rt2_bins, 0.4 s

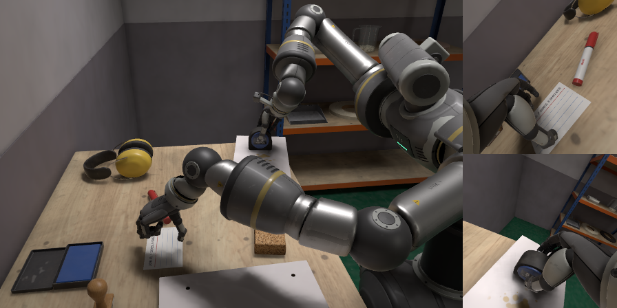R 572 -259 970, 33 -6 -94, -15 -99 1, 51, tips 13 9 104, 18 71 105, 3 74 105, -10 73 102, -23 75 91. L 855 141 928, -1 -1 -100, -97 23 0, 46, tips 12 0 102, 13 -79 103, 5 -36 62, -8 -34 56, -17 -33 50. Camera 786 766 1430, -11 -88 -45, -99 12 0

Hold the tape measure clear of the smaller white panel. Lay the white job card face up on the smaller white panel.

0 130 128 123 128 128 128 176 128 139 128 128 117 128 128 117 128 128 117 128 128 116 128 126 127 116 128 129 126 110 128 128 128 128 128 128 128 128 128 128 128 128 128 128 128
